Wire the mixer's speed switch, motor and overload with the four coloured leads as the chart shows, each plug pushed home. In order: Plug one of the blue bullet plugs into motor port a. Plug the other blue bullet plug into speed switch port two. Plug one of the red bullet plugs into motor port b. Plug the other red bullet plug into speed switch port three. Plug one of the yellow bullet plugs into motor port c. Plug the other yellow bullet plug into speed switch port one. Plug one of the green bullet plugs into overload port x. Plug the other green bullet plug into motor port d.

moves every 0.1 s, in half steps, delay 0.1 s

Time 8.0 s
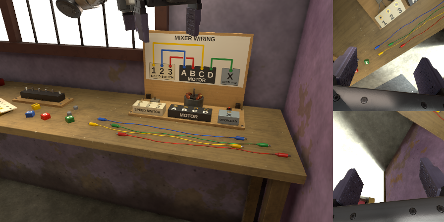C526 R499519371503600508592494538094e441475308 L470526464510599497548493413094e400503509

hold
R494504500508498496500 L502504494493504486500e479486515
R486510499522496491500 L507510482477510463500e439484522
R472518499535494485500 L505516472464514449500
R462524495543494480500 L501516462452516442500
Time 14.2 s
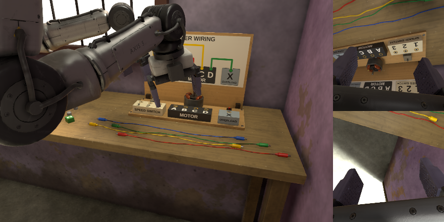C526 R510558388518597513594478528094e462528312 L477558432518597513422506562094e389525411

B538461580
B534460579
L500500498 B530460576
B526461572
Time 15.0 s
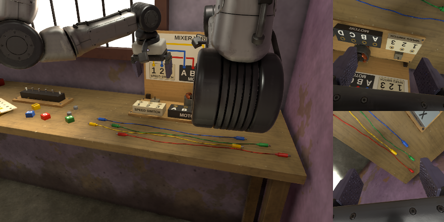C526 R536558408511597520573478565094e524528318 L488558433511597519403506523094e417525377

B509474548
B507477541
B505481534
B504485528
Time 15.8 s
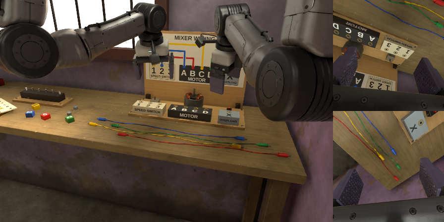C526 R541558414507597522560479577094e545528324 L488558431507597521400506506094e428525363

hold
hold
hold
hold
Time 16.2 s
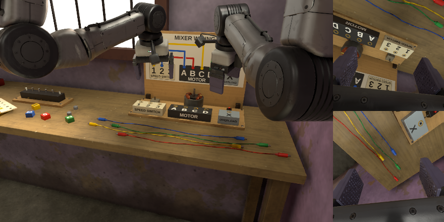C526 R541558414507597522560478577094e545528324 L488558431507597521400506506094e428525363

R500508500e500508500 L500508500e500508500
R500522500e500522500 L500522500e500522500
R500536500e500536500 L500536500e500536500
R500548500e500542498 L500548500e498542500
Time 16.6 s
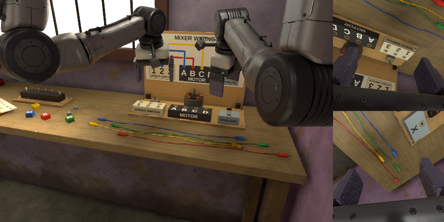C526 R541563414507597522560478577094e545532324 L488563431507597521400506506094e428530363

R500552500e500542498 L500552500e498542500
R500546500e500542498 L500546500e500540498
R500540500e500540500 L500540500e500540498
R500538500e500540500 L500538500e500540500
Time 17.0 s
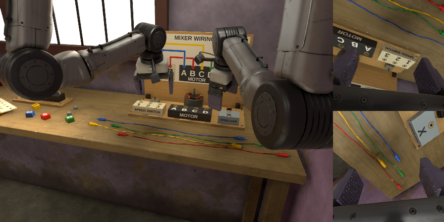C526 R541573414507597522560478577094e545541324 L488573431507597521400506506094e428539363

R500530500e500540500 L500530500e500540500
R500516500e500530502 L500514500e502530500
R500504500
L500500500
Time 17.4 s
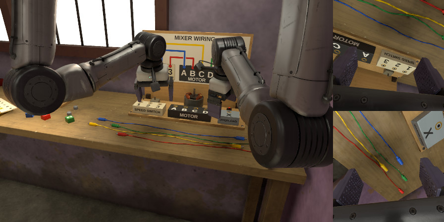C526 R541577414507597522560478577094e545548324 L488577431507597521400506506094e429545363

hold
hold
R508502500492498508466 L488502504500488496466
R518506501485494513500 L474504509500476494500
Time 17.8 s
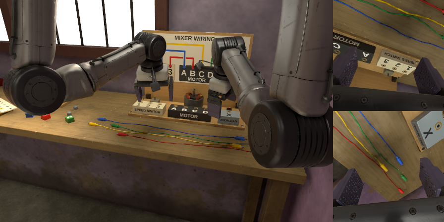C526 R541577414505598519560482578094e545548325 L487577431507597521400507502094e428544362

R532516505487490520500 L461504515502466490500
R540528505493488522500 L451506518505460486500
R544542506503488520500 L447508518507454480500
R542554506513486519500 L443510518507450478500
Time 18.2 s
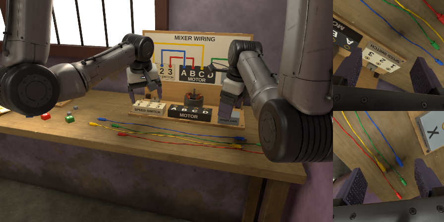C526 R549583415489598515555494583070e552548328 L477578435511596527405518474071e427541355

R536554505524486511500 L443512518503450474500
R526542507530488503500 L445512518499450472500
R514524505520492501500 L445514520495450472500
L445516518491450472500e504494490
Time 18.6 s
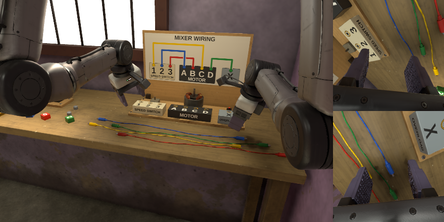C526 R555592416482594529548483586060e557546322 L465581439519593532428535441060e428538348

R500500502502500500500 L445518520485452473500
L443520518479452475500
L445524516477454479500
L447526516475456481500
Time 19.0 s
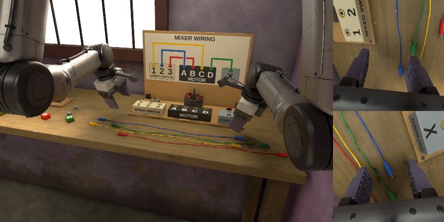C526 R555592417482594530548482586060e557546321 L453586443526593526462535415060e430539349

L445526518475456485500
L445526516478460489500
L456524512484464491500
L470518509488472494500
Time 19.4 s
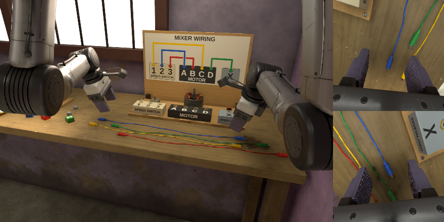C526 R555592417482594530548482586060e557546321 L442591446529594520493522403060e433542356

L484508505492484498500
hold
hold
hold
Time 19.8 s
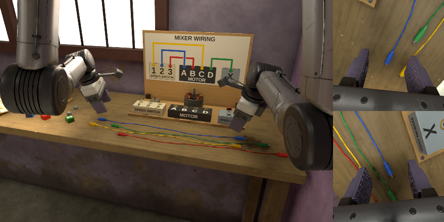C526 R555592417482594530548482586060e557546321 L439592447528594518501519402060e434543357

R500508502490492494461
R500518504483486485500
R502522504479484483500e521506537
R500526500479484483500
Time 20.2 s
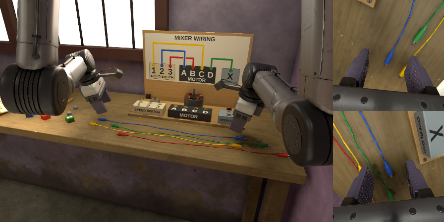C526 R555596417487598518539488591045e559547327 L440592447528594518500519402060e434543357

R504526498479484483500
R502526496479484485500
R502526498482488487500 L500500500
R502526498488492490500
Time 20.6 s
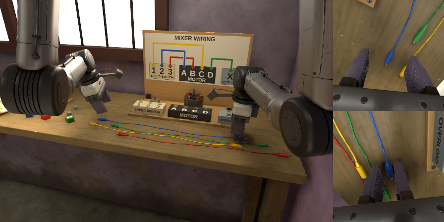C526 R556602417498600502528498596021e561548334 L440592447528594518500519402060e434543357

R500524498494494496500
R498522498
R500518500500500500500
R500514500
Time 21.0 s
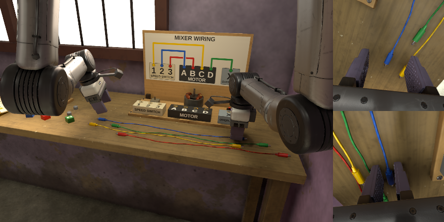C526 R556606416500600500525500597021e561548336 L440592447528594518500519402060e434543357

R500510500
R500508500
hold
R500502500500500500479
hold
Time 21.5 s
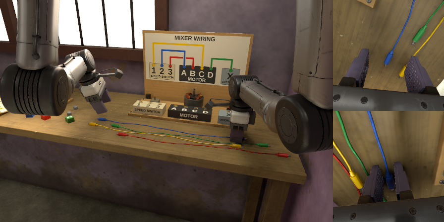C526 R556608416500600500525500597021e561548336 L440592447528594518500519402060e434543357

hold
hold
hold
hold
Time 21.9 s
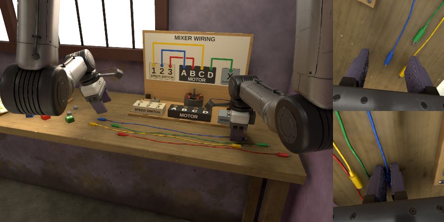C526 R556608417500600500525500597011e561548336 L440592447528594518500519402060e434543357

hold
hold
hold
R496484502512510506500
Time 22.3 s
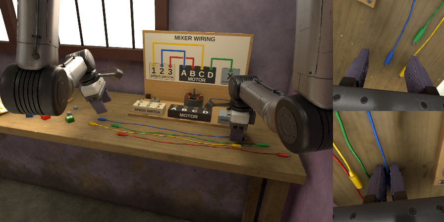C526 R556608417500600500525500597011e561548336 L440592447528594518500519402060e434543357

R488462508526520511500
R471442517539522517500e478494447
R453432528551522522500e466492443
R441434538557522526500e452494444
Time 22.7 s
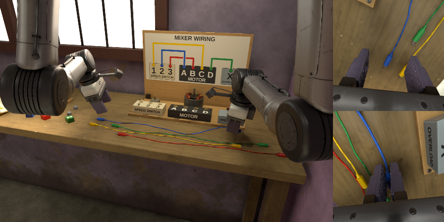C526 R550596420490595528541478588011e556547326 L440592447528594518500519402060e434543357

R428442543559520530500e444494454
R422454547557516532500e449492466
R420460549557512532500
R418466553557510536500
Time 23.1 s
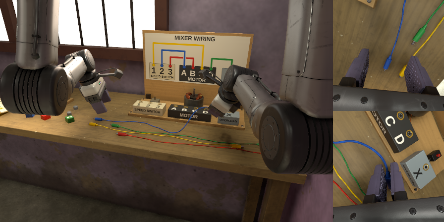C526 R533585430476570567559456568011e545546318 L440592447528594518500519402060e434543357

R418472555555510540500
R422476559550512542500
R428482561546516546500
R436490562538524549500
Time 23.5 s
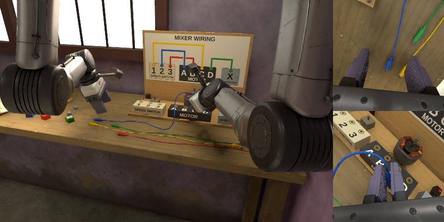C526 R516580443468530590580457543011e546547323 L440592447528594518500519402060e434543357

R448498560526530551500
R460506555518532547500e491510576
R472512549512532542500
R483518539507528534500
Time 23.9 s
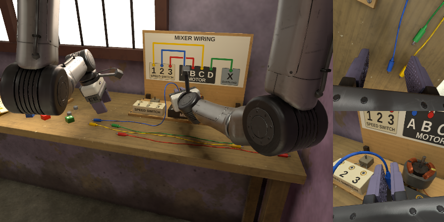C526 R507581455484506598597485517011e545549339 L440592447528594518500519402060e434543357

R493520532505524526500
R499520522505520518500
R503516514506514510500
R502510506504508504500
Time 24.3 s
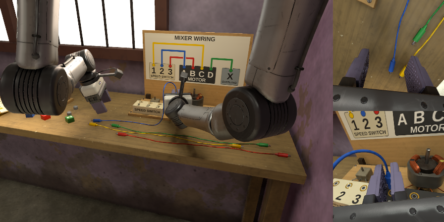C526 R506585460498500600600499502011e540549348 L440592447528594518500519402060e434543357

hold
hold
hold
hold
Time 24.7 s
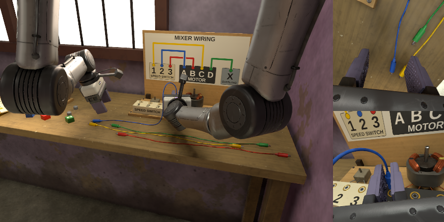C526 R506585461500500600600500500011e539549349 L440592447528594518500519402060e434543357

R498506498
R498512498
R498512500
R500512500
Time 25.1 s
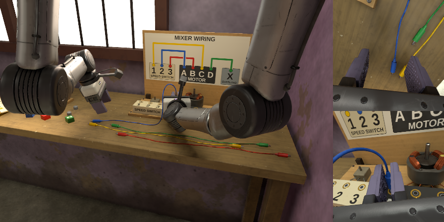C526 R506587460499500600600500501011e539549350 L440592447528594518500519402060e434543357

R500512500
R500510500
R500508498
hold
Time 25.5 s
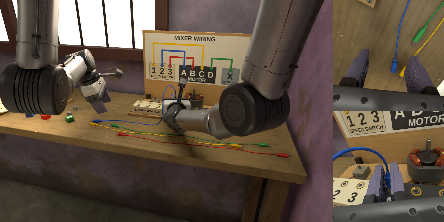C526 R506588460500499600600500500011e540549351 L440592447528594518500519402060e434543357

R500506498
hold
hold
R500512496
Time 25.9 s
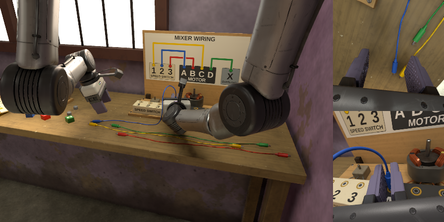C526 R506588460500499600600500500011e540549351 L440592447528594518500519402060e434543357

R500516496496500500500
R500520494
R500522492494498500500
R500520492
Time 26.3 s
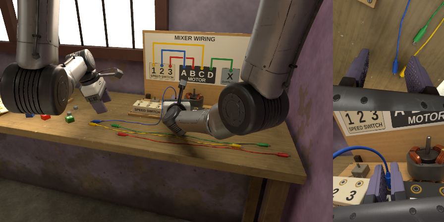C526 R506590460500499600600500500011e540549352 L440592447528594518500519402060e434543357

R500522490
R500522490494500500500
hold
R500522490
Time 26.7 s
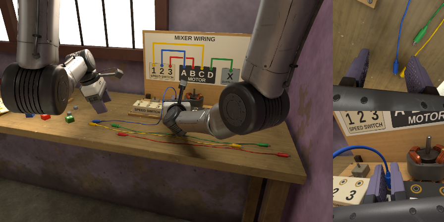C526 R506590460500499600600500500011e540549352 L440592447528594518500519402060e434543357

hold
hold
hold
R500514494
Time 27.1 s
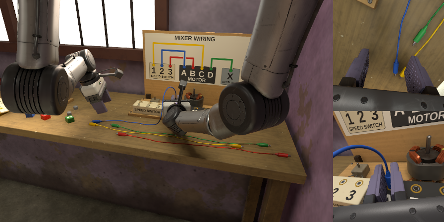C526 R506590460500499600600500500011e540549352 L440592447528594519500519402060e434543357

R500508496496500500500
R500502498498500500500
R500498500
hold
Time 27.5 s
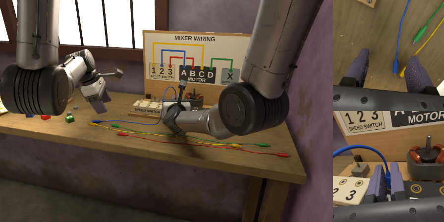C526 R506590461500500600600500500011e540549352 L440592447528594518500519402060e434543357

R500496500
hold
R500496500502500500500 L500502500
hold
hold
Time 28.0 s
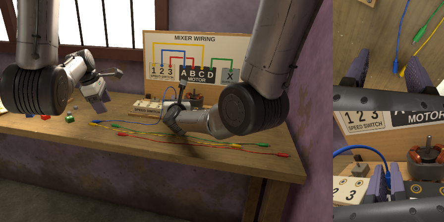C526 R506590461499500600600500501011e540549352 L440592447528594518500519402060e434543357

R500500500500500500500
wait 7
R500500500500500500513
hold
hold
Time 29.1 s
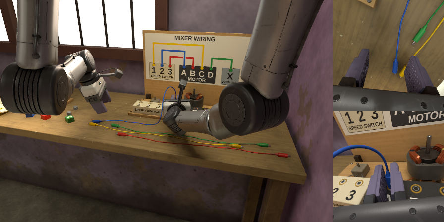C526 R506590461499500600600500501011e540549352 L440593447528594518500519402060e434543357

hold
hold
hold
hold
R500496492498498498500
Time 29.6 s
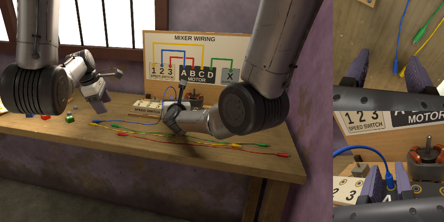C526 R506590461499500600600500501024e540549352 L440593447528594518500519402060e434543357

R499490482496496496500
R501484466494496492500
R504478454490494488500
R512476444489494484500
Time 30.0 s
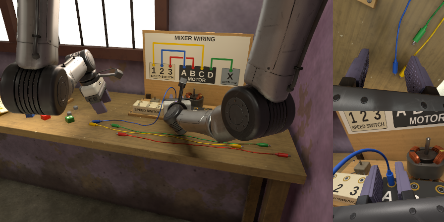C526 R506587455497504600600495503024e540549341 L440593447528594518500519402060e434543357

R522474439487496479500
R532476439485498475500
R540480441485498471500
R548486444483496467500
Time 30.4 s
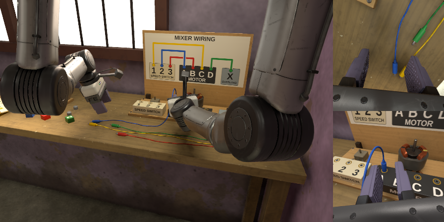C526 R512582442495516599598480508024e532545320 L440593447528594518500519402060e434543357

R554492446481494465536
R554496448479492465500
R556498450475488467500
R558500452471486469500e453474476
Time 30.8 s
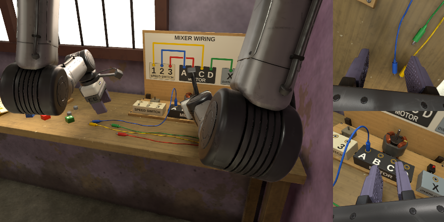C526 R523580430496532595588457518024e518538309 L440593447528594518500519402060e434543357

R560504452469486471500e471482483 L500500500500500500460
R562506452467486473500e480488491 L496504496496496506460
R562508452465484475500e490494498 L488510492489492514460
R564510452463484477500e506502500 L486516491485490519460
